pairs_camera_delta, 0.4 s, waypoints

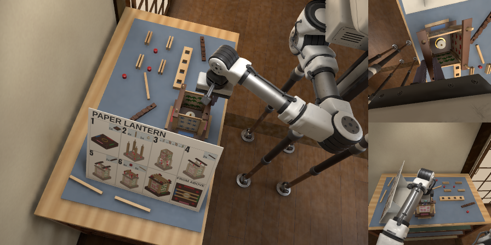R 87 -74 984, -9 43 90, -97 -24 1, 17. Base. Camera 1852, 10 -43 -90

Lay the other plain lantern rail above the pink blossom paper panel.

position x=-1 y=+0 z=+3 rotation rx=-0.8 ry=+0.0 rz=-0.1 grip=-17 | base forward=+0 left=+0 turn_left=+0.0
